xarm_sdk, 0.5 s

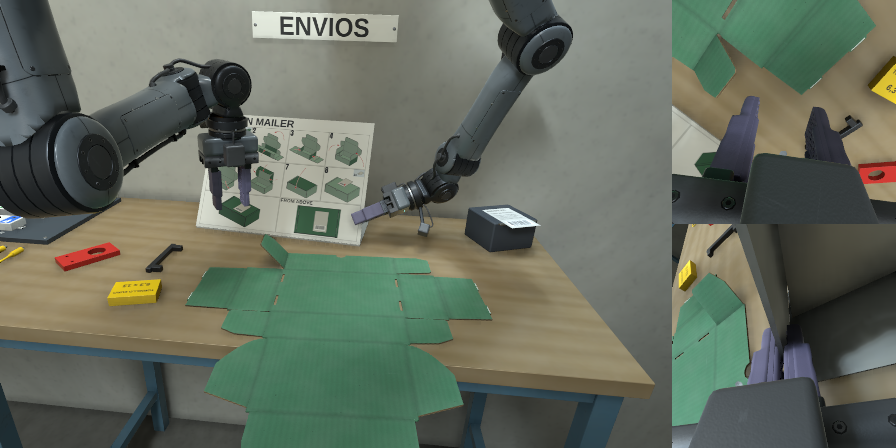R 358 -308 60, 27 87 -40, 76 -45 -47, 7. L 274 -3 166, 6 0 -100, -11 99 0, 40. Base. Camera -491 109 435, 85 -36 -38, -38 -92 3
right.set_servo_cartesian([358.4, -308.3, 59.7, -130.7, -51.9, 17.0])
right.set_gripper_position(63)
left.set_servo_cartesian([274.2, -2.9, 166.4, -179.9, 3.2, -173.8])
left.set_gripper_position(365)
base.move(0.0, 0.0, 0.0)

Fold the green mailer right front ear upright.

right.set_servo_cartesian([388.9, -239.7, 59.2, -130.9, -51.8, 18.6])
right.set_gripper_position(3)
left.set_servo_cartesian([274.6, -2.6, 166.6, -179.9, 3.2, -173.7])
